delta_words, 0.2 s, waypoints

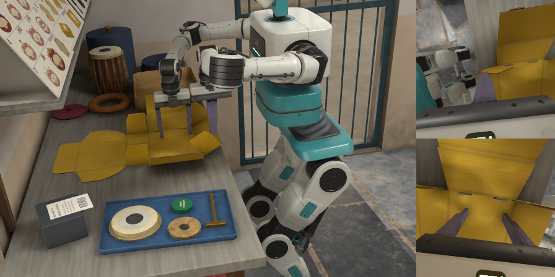R -174 788 1591, 0 100 0, 99 0 15, 96. L -27 700 1420, 1 100 0, -99 1 -15, 0. Base. Camera 803, -3 46 89, 100 6 0

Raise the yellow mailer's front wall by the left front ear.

R down 16 away 1 tipaway 0 open 1 L left 33 up 4 near 4 tipleft 1 B500500500
